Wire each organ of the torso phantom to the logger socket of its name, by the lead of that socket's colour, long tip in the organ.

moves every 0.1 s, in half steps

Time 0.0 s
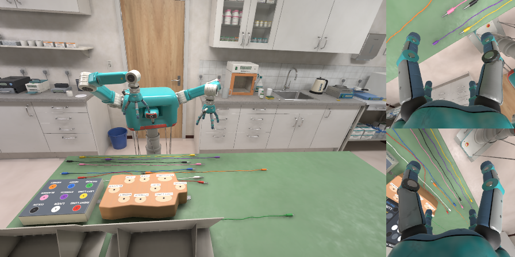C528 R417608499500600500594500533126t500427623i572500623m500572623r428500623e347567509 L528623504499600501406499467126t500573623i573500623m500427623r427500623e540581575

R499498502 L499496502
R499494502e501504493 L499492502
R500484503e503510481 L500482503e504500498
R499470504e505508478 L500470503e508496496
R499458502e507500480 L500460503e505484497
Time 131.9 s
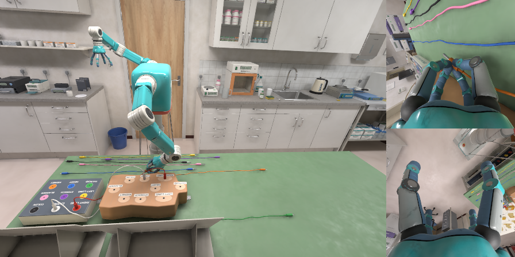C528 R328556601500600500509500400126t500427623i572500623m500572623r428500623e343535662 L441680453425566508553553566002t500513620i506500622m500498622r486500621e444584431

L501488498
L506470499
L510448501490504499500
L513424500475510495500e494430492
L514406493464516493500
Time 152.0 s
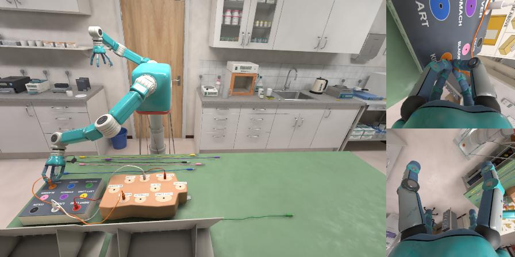C528 R328556601500600500509500400126t500427623i572500623m500572623r428500623e343534662 L330672414501577436572455448002t500511620i504500621m500496623r486500622e397604444

Lt500472476i462500453m500540450r541500458
hold
hold
Li462500454
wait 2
L501506498
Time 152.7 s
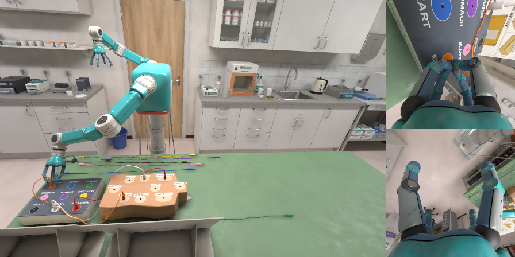C528 R328556601500600500509500400126t500427623i572500623m500572623r428500623e343535662 L330672414501577436572455447002t500511620i504500621m500496622r486500622e397604444

L503514500
L502518501
L502520501
L502524501
L502526501
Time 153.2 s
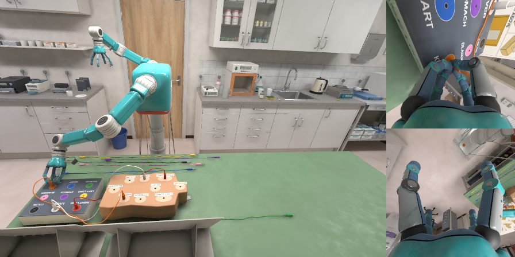C528 R328555601500600500509500400126t500427623i572500623m500572623r428500623e343534662 L330674414501576435573455448002t500511620i504500621m500496622r486500622e397606445

L502526501
hold
hold
L502508501t500475480i464500460m500537457r538500463
L502500501t500486491i480500482m500521480r525500482
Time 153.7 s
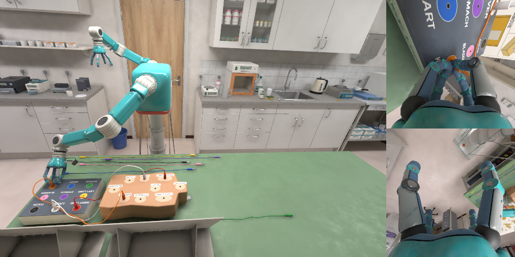C528 R328556601500600500509500400126t500427623i572500623m500572623r428500623e343535662 L331675414501576435573455448002t500511620i504500621m500496622r486500622e397606446

L502498501t500502500i505500498m500495497r503500497
L502496501t500508503i516500502m500485501r494500501
Lt500509503r493500501
Lt500508503r494500502
L501498498i509500502m500491502
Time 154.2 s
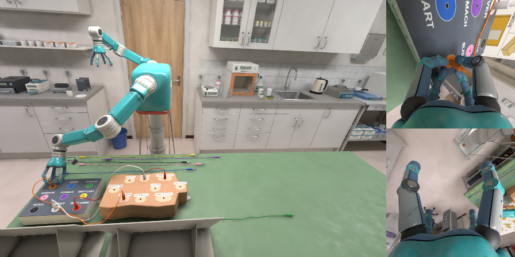C528 R328556601500600500509500400126t500427623i572500623m500572623r428500623e343534662 L330675414501577436572455447023t500521624i515500621m500485622r479500623e397606445

L502498501t500501500i508500502m500492502r500500501
L502490507t500498499i509500503m500492502r501500500
L504480514i508500503m500493502
L503460521m500496501
L503440528i499500500m500501500
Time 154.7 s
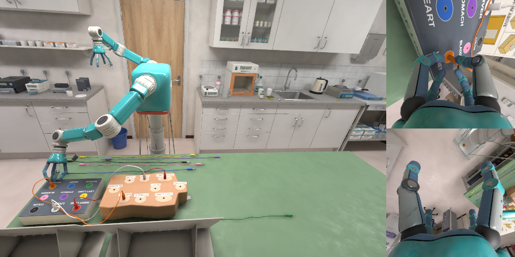C528 R328556601500600500509500400126t500427623i572500623m500572623r428500623e343535662 L330669418501577436572455447030t500520623i524500624m500477624r479500624e398604444

L503416534501502496500i497500499
L511400533503504490500m500503499
L545406514506506484500i498500499
L581424490507508480500m500501500e558432455
L607446472508510478500i499500500
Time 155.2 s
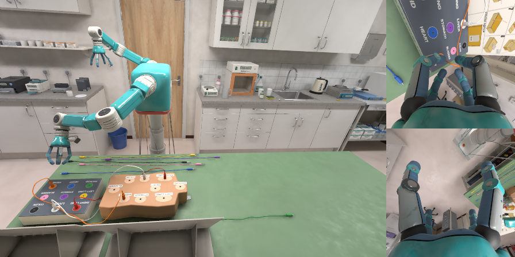C528 R327556601500600500509500400126t500427623i572500623m500572623r428500623e343535662 L342646421507579439563449441027t500520623i521500623m500480623r479500624e405591435

L613460464511510478500
L615470463512512476500
L613474462511512475500
L613476459512512473500
L613476459515514473500
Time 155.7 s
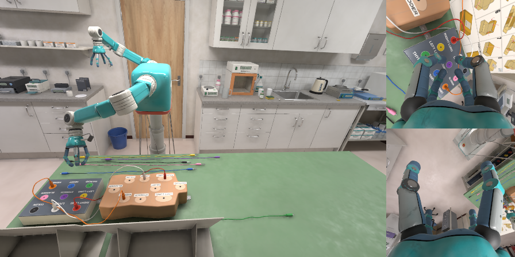C528 R328556601500600500509500400126t500427623i572500623m500572623r428500623e343535662 L371639411518582446545444430027t500520623i520500623m500480623r479500624e427566429

L613478464517514473500
L613478467517514473500
L615480471519514471500
L617484478520516473500
L618488484522516474500
